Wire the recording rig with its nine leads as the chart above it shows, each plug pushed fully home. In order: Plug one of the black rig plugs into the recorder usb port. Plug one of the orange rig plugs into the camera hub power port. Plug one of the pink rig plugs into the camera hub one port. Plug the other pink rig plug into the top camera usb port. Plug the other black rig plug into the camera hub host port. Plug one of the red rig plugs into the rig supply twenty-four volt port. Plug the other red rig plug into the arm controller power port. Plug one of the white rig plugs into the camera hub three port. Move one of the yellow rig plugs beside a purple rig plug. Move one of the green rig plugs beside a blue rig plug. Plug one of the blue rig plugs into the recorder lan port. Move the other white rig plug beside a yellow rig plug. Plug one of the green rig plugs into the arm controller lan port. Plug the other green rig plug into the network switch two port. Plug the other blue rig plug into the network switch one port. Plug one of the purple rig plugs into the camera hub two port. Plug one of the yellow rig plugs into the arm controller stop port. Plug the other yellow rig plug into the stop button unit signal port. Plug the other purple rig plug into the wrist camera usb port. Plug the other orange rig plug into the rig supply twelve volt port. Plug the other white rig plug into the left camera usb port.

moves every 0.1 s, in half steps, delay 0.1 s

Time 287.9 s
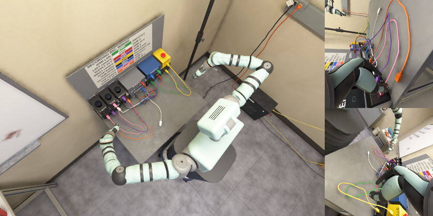C568 R575762420488598517418500442013t513521604i513557605m506537562e664704403 L427804333459582539431500427012t513478604i513443605m505464562e461722253

L500530498
L500536498
L500536496
L500536496
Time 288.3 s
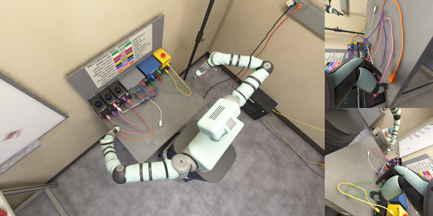C568 R575762420488598517418500442013t513521604i513557605m506537562e664704403 L426810333459582540431500428012t513478604i513443605m505464562e460727254

L504534500
L504524500
L504514500
L502506500
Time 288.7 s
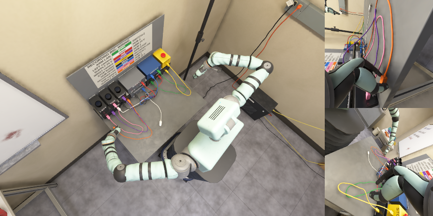C568 R575762420488598517418500442013t513521604i513557605m506537562e664704403 L426817333459582540431500428012t513478604i513443605m505464562e460733256

hold
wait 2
Lt500496500i500505500
hold
Lt500496500i500506500
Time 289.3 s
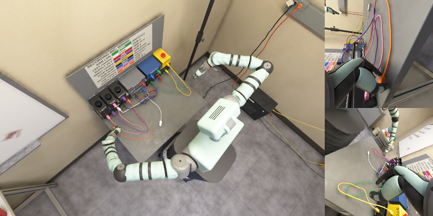C568 R575762420488598517418500442013t513521604i513557605m506537562e664704403 L426818333459582540431500427011t513477604i513444606m505464562e460734256

Lt500496500i501506500
Lt500496500i501506500
Lt500496500i501506500
Lt500497499i501505498
